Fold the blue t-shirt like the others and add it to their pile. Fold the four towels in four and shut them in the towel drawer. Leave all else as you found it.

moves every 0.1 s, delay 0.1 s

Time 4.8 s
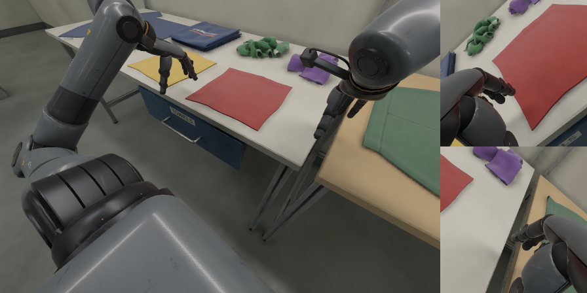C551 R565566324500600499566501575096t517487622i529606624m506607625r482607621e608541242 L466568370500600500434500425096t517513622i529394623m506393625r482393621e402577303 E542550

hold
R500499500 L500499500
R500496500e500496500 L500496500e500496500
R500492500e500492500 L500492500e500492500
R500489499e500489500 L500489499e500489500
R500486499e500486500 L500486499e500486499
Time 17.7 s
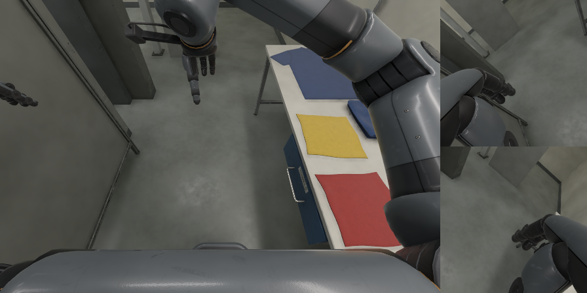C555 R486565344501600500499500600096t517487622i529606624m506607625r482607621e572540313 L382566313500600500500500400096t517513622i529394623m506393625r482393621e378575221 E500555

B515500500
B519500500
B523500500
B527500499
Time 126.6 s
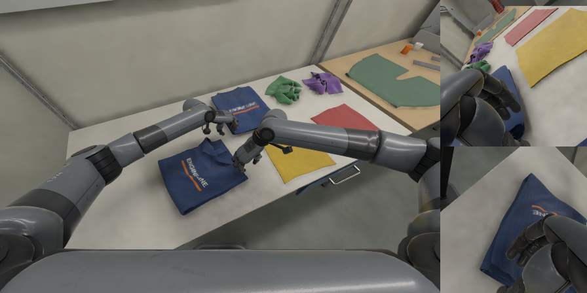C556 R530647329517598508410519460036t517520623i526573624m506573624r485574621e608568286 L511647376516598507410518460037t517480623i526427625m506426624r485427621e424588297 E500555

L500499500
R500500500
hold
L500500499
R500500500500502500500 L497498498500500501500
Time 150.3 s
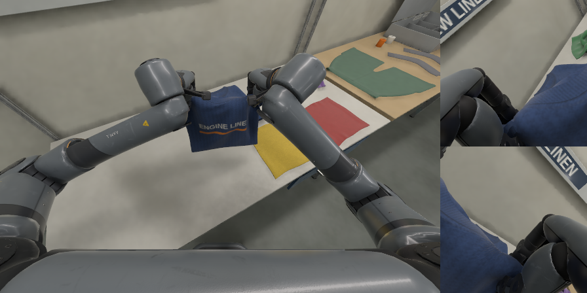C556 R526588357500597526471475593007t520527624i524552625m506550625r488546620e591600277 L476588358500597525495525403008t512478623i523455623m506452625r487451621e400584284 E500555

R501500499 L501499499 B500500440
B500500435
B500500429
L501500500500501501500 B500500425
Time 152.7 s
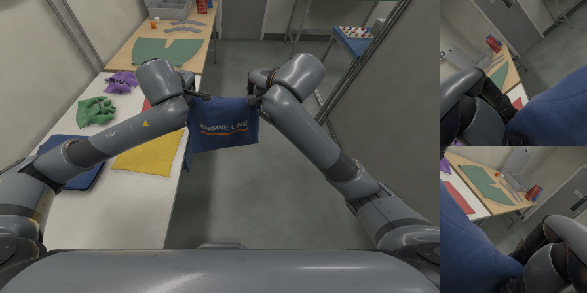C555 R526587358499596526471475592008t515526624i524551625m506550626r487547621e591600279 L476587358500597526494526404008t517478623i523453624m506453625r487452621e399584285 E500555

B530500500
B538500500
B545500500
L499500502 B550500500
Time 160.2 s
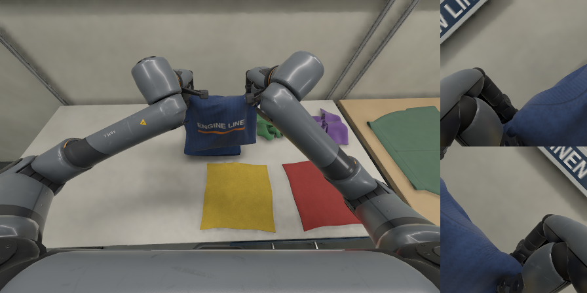C556 R524586358499597526471475592007t520527624i524551625m506549625r488545620e589599280 L474586358500597525495525403008t511477622i523454623m506452625r487451622e398583283 E500555

R487492502 L488492502
R487492503 L489491502
R488492503 L489491502
R489492502 L489493502
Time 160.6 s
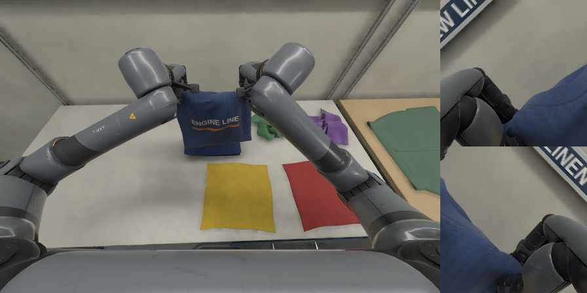C556 R518583359499597526471475592007t520527624i524551625m506549625r488545620e585597286 L469583359500597526495526403008t511477622i523454623m506452625r487450622e396581282 E500555

R490493502 L490493502
R492495502 L493495501
R494496501 L495496501
R497498500
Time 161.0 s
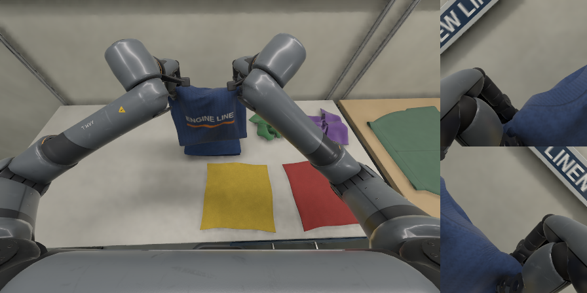C556 R514580360500597526471475592007t520527624i524551625m506549625r488545620e582596289 L465581360500597526495526403008t511477622i523454623m506452625r487450622e394580280 E500555

L499499500
hold
hold
R500500500
R500504500e501503500 L500503500e500503500
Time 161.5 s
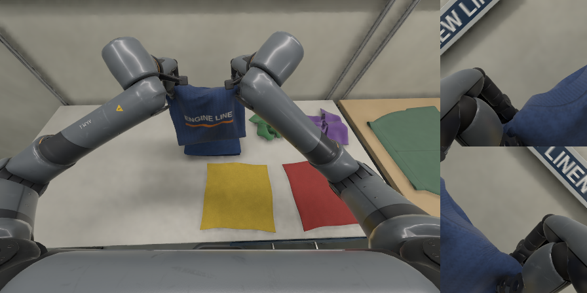C556 R514580360499597526471475592007t520527624i524551625m506549625r488545620e582595289 L465580360500597526495525403008t511477622i523454623m506452625r487450622e394580280 E500555

R500511500e501510500 L500511500e500510500
R500518500e501517500 L500519499e499517500
R500524500e501522499 L500524500e500522499
R500525500e500524498 L500525500e500523499
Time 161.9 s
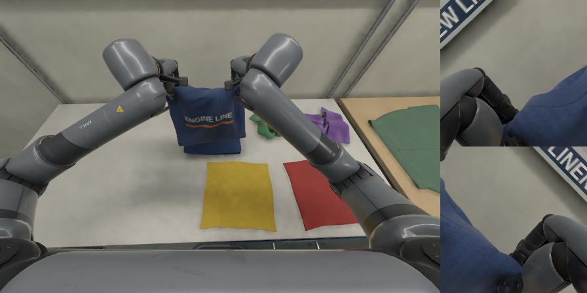C556 R514581360499597526471475592007t520527624i524551625m506549625r488545620e583597289 L465581360500597526495526403008t511477622i523454623m506452625r487450622e393581280 E500555

R501523500e500522499 L501523500e500522499
R501520499e500521500 L500520499e500521500
R500519499e500520501 L500519499e500521500
R500520500e500520500 L500520500e500521500
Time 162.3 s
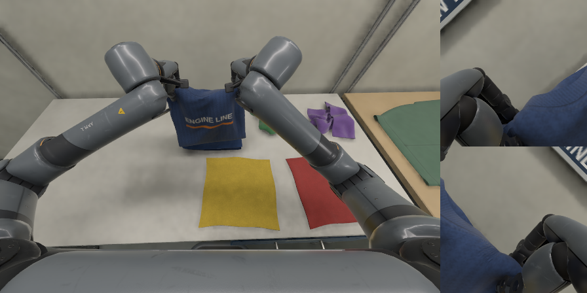C556 R514582360499597526471475592007t520527624i524551625m506549625r488545620e583597288 L465582360500597526495526403008t511477622i523454623m506452625r487450622e393581280 E500555

R500520500e500520500 L500520500e500520500
R500519500e500520501 L500519500e500520501
R500514499e499518504 L500514499e501519503
R501507499e499511503 L500507499e501511503
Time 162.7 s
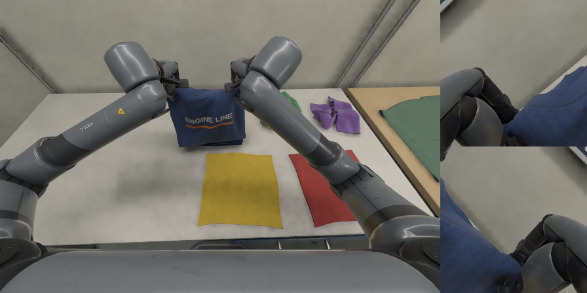C556 R514581360499597526471475592007t520527624i524551625m506549625r488545620e583597289 L465581360500597525495525403008t511477622i523454623m506452625r487450622e394581280 E500555

hold
hold
hold
hold
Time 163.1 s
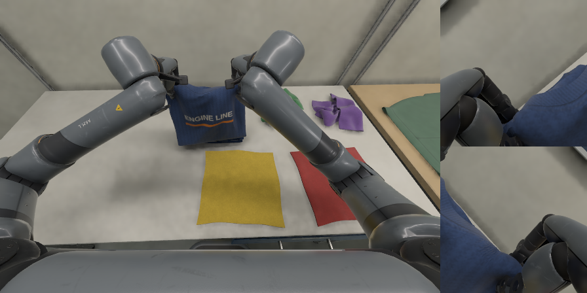C556 R514580360499597526471475592007t520527624i524551625m506549625r488545620e582595289 L465580360500597526495526403008t511477622i523454623m506452625r487450622e394579280 E500555

hold
hold
R500500500 L500500500
hold
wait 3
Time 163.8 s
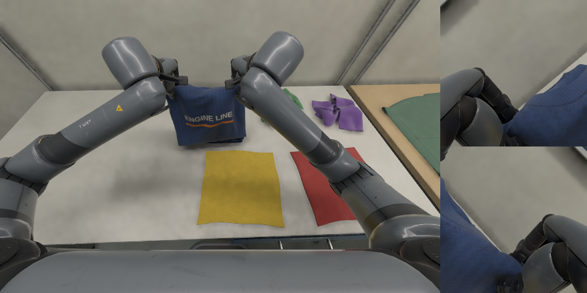C556 R514580360499597526471475592007t520527624i524551625m506549625r488545620e582595289 L465580360500597526495526403008t511477622i523454623m506452625r487450622e394580280 E500555

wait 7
R500501503500499499500 L500500503
R499502507 L499501507
R499503511 L499504512500499500500
R499505514 L499506515
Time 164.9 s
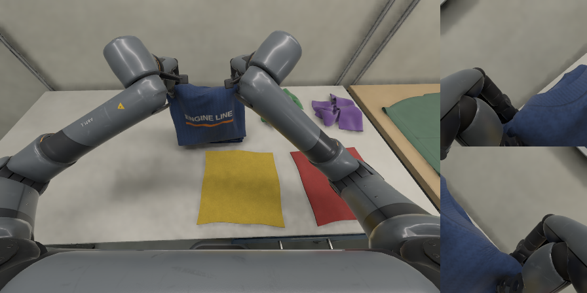C556 R513581363500597526470475592007t520527624i524551625m506549625r488545620e582595290 L464581363500597525495525403008t511477622i523454623m506452625r487450622e394580281 E500555

R499508516 L499508515
R499510516 L499509515501500500500
R500512515 L499512515
R500514514 L499514515
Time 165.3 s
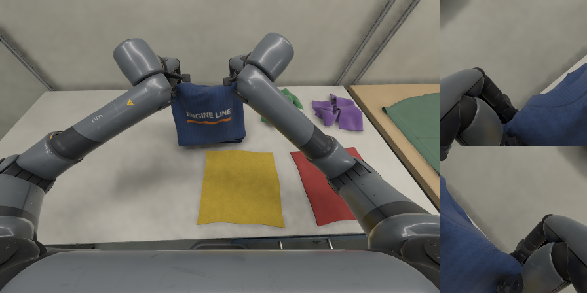C556 R513586370500597526470476592007t520527624i524551625m506549625r488545620e581594290 L464586370500597526495526404008t511477622i523454623m506451625r487450622e396581283 E500555

R500515514 L499514515
R499514515 L499513515
R499514515499500500500 L500514515499500500500
R499514515 L499514515
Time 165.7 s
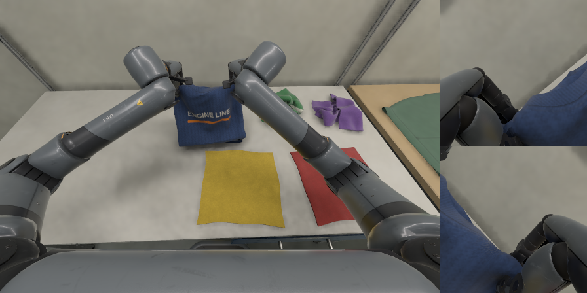C556 R513592377500597525470476592007t520527624i524551625m506549625r488545620e580595291 L464592377500597525495525403008t511477622i523454623m506452625r487450622e399582284 E500555

R500513515499499500500 L499513515
R500513515 L499513515499499500500
R500513515499500500500 L499513515
R500514515 L499513515499500499500
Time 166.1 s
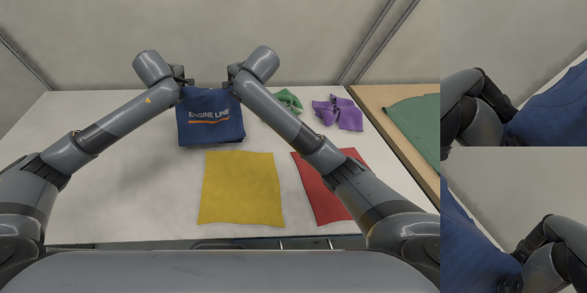C556 R513598384500597523470478593007t520527624i524551625m506549625r488545620e578594292 L464598384499597523496523403008t511477622i523455623m506452625r487450622e401583286 E500555

R499514514499500500500 L499514514
R499515514498500500500 L499514514499500500500
R499515514498499500500 L499514513498500500500e506498506
R500515514498499500500 L499515514498500500500e506497507
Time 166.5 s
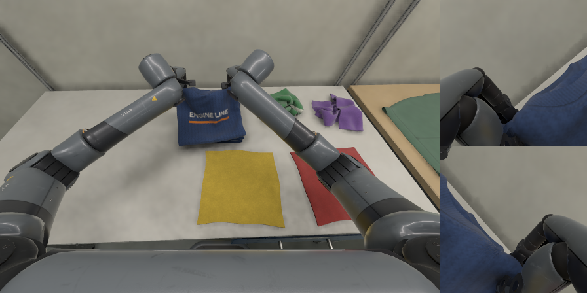C556 R512605390500598520470481593007t520527624i524551625m506549625r488545619e575594294 L463605390500598521495521402008t511477622i523455623m506452625r487450622e404584288 E500555

R500515513498500500500m500486492 L499515514498500500500
R499515512498500500500 L499516512498499500500
R500516512 L499515512498499500500
R500517512498500500500 L499516512498500500500
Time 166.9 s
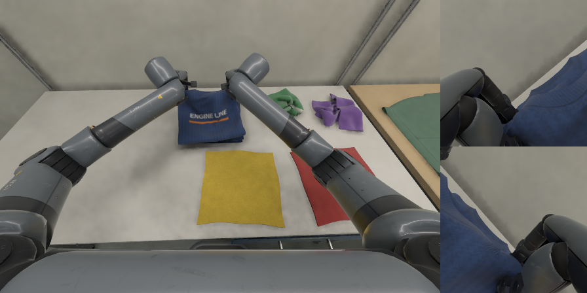C556 R512612396500598517470484594007t520527624i524551625m506549625r488545619e572593295 L463612395500598517496517402008t511477622i523455623m506452625r487450622e408584291 E500555

R500517511497500500500 L500516511498500500500
R499517510497500500500 L499516511497500500500
R499518510497500500500 L499517511496500500500
R500518510497500500500 L499517510496499500500
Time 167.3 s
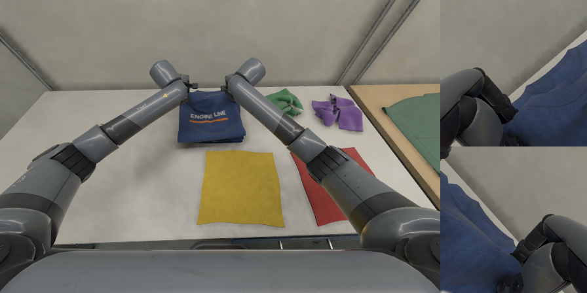C556 R512620400500599512470488595007t520527624i524551625m506549625r488545619e568591298 L463619400500599513495513401008t511478622i523455623m506452625r487450622e413584294 E500555

R500516508497499500500 L499516508497500500500
R500515507497499500500 L499514507498500500500
R500512505497500500500 L499512505498500500500
R500509503 L499509504498499500500
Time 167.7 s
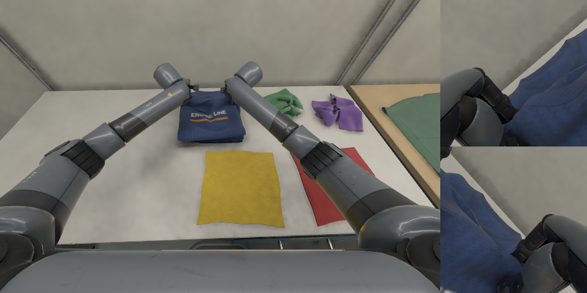C556 R512626404500600508470493595007t520527624i524551625m506549625r488545619e564589300 L463626403500600508495508400008t511478623i523455623m506452625r487450622e416584296 E500555

hold
R500504501 L500502501
hold
hold
R501503501499500500500t502545480i498473486m500487492r500498499 Lt510459485i498520489m500513493r500501499
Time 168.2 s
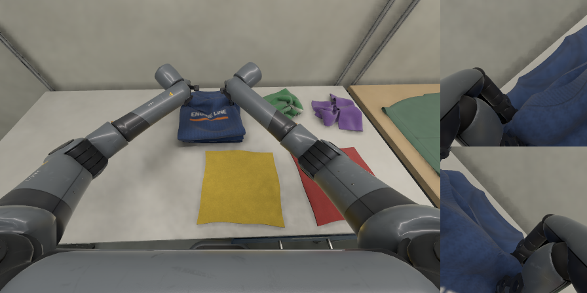C555 R512627404500600507470493595007t520527624i524551625m506549625r488545619e564589300 L463627404500600507496507400008t511478623i523455623m506452625r487450622e417584297 E500555

R501503502t500531490i499489495m500500498r499511503 L500502502499501500500t508471493i500505498m500499499r499490502
Rt497497501i502520502m500527502r498528505 L499502503t506503502i502474504m500472502r497469503
R500502502t497472500i504538501m500545500r496546502 L499501504t506521501i505452502m500454500r496459500
R500502503499500499500t497465499i504540498m500537498 L500500503t505529500i504456499m500461498r497470498
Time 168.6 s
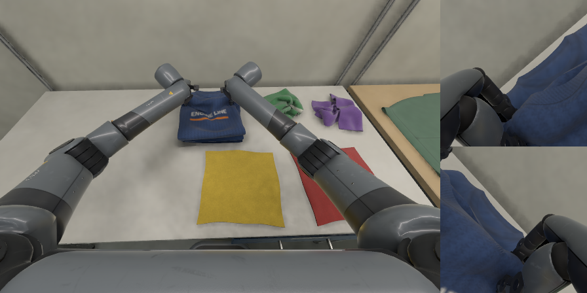C556 R512627405500600507470494595019t519528624i525563627m506565627r486564624e563589301 L462627405500600507495507400022t515476624i525441627m506436627r485430625e418584298 E500555

R500501503t498466496i503531495r498521498 L500500502t502529498i503470497m500479498
R500499502t499478495i501512497m500509498r499510498 L500500502499500500500t500512499i501489498m500492498r499491498
R501499501t500494498i500502499m500504499 L500499502t499502500
R500500502t500502500i500498501m500502500 L500499502i500501500
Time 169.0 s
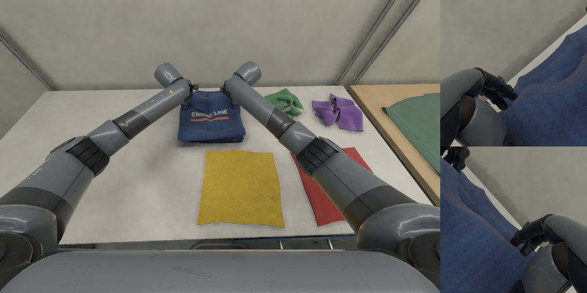C556 R512627406501600506470495595091t516489622i528598624m506596624r483595622e562588301 L463627406500600506495506400086t517506623i528403625m506405625r483406622e419583298 E500555

R500500502499500500500t501507502r500501499 L500499502i500501500
R500500502t500506502 L500499502t500499500
R500499502 L500500502499500500500
R500499502 L500500502
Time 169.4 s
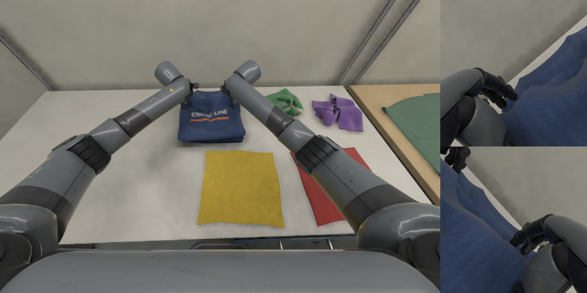C556 R512627406501600505470496595085t517495623i528596625m506597624r483596621e561586302 L462627406500600505495505400084t517504624i528404625m506403624r483403621e420582299 E500555

R500500502 L500500502
R500500502499500501500 L500500502
L500500502
R500500502 L499500502
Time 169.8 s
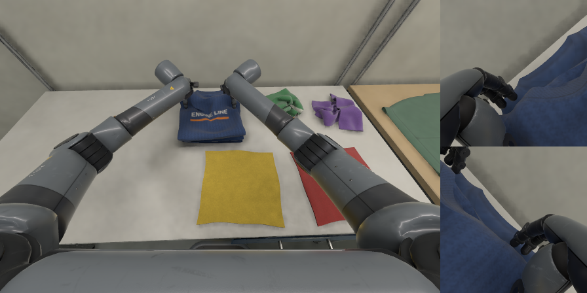C556 R512627407500600504470496595084t517496624i528596625m506597625r483596621e560586303 L462627407500600504495504400084t517504624i528404625m506403624r483403621e421582299 E500555

R500500502 L499499502499500500500
R500500502499500500500 L500499502
R500500502 L500499502
R500500502 L500500502
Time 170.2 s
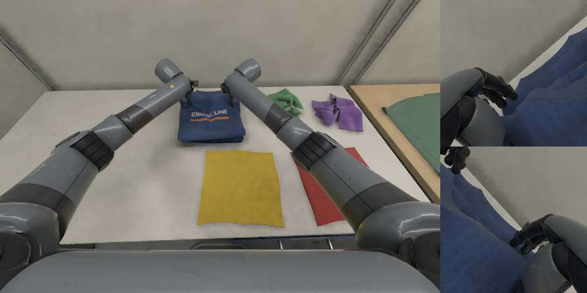C556 R512627408500600503470497595084t517496624i528596625m506597625r483596621e559584303 L462627408500600503495503400084t517504624i528404625m506403624r483403621e422581300 E500555

R500500502 L500500502
R500500502 L500500502499500500500
R500500502 L500500502
R500500502499500500500 L500500502
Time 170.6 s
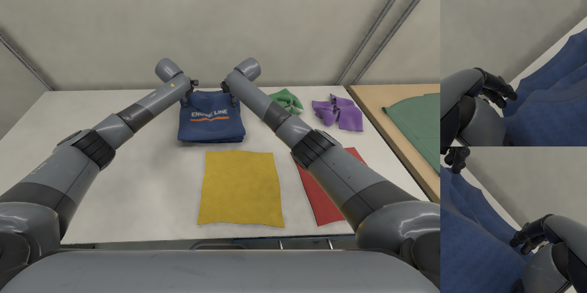C556 R512627409500600503470497595084t517496624i528596625m506597625r483596621e558584304 L462627409500600503495503400084t517504624i528404625m506403624r483403621e423580301 E500555

R500499502 L499500502
R500499502 L499499502
R500500502 L500499502499500500500
R500500502499500500500 L500499502
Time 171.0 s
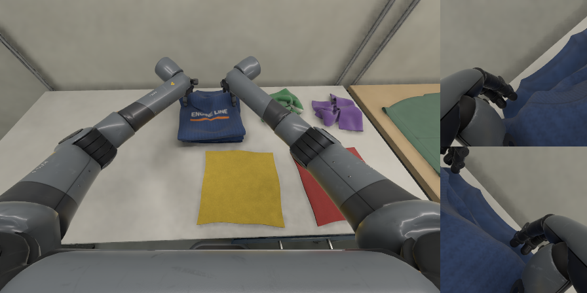C556 R512627410500600502470498595084t517496624i528596625m506597625r483596621e557582305 L462627410500600502495502400084t517504624i528404625m506403624r483403621e424580302 E500555

Rt500501500 L500500502
R500500501
hold
Lt500499500
